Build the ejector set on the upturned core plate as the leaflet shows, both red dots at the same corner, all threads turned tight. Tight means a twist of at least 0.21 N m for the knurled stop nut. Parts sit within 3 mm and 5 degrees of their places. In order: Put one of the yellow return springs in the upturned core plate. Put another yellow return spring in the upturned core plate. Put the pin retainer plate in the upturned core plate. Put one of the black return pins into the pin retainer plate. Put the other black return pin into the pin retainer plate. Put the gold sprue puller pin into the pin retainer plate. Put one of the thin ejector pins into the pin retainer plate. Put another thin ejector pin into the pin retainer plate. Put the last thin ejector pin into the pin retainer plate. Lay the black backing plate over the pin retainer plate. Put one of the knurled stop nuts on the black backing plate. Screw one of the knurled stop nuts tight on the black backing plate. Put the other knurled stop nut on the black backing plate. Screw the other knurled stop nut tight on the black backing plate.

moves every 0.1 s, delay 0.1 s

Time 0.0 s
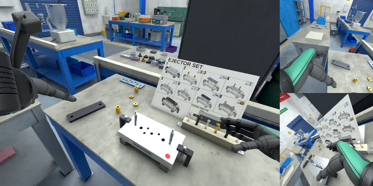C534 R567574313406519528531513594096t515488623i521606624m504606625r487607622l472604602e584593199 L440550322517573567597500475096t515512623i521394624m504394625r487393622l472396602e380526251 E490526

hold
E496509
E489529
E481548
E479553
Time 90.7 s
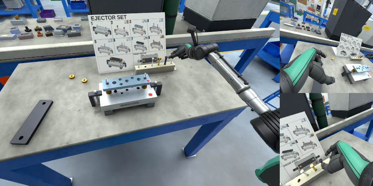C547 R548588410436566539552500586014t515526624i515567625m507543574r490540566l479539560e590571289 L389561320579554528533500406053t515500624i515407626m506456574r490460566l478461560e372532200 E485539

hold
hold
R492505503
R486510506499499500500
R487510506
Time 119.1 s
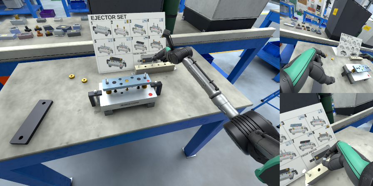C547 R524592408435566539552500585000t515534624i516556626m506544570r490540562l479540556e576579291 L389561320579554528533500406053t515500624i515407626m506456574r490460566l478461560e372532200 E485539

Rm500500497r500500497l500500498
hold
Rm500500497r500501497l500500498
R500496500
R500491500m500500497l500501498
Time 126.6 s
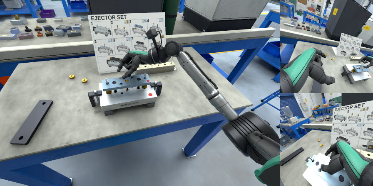C547 R486579362431566470460500592020t513521624i515569626m507543573r490540566l479540559e576580291 L389561320579554528533500406053t515500624i515407626m506456574r490460566l478461560e372532200 E485539

R529511547500524500500t502505500i500499500m500501501
R529512548500525500500
R529512548501526500500
R528512548501526500500
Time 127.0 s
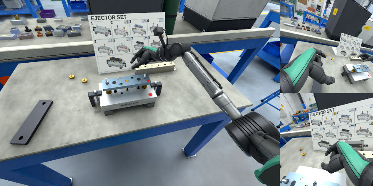C547 R499584383424565496495500600015t515525624i515568626m507543574r490540566l479540559e577580290 L389561320579555528533500406053t515500624i515407626m506456574r490460566l478461560e372532200 E485539

R528512547500526499500
R525511544500524499500
R516506528501515500500
R505502511501506500500
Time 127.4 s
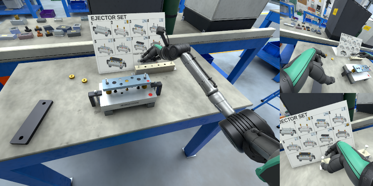C547 R510588401427565519526500597015t515526624i515568626m507543574r490540566l479540559e573579292 L389561320579555528533500406053t515500624i515407626m506456574r490460566l478461560e372532200 E485539

R501500502
hold
hold
hold
hold
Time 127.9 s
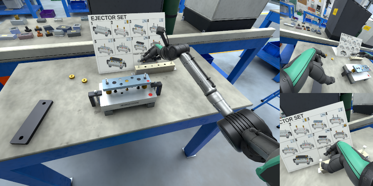C547 R510588402427566521527500596015t515526624i515568626m507543574r490540566l479540559e572579293 L389561320579554528533500406053t515500624i515407626m506456574r490460566l478461560e372532200 E485539

R491507502
R484514504
R485513504500501500500
R491508503
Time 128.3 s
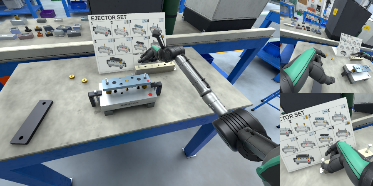C547 R505593403427566521528500596015t515526624i515568626m507543574r490540566l479540559e568580293 L389561320579554528533500406053t515500624i515407626m506456574r490460566l478461560e372532200 E485539

hold
hold
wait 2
Rt500502500i500496500
Rt500504500i500494500
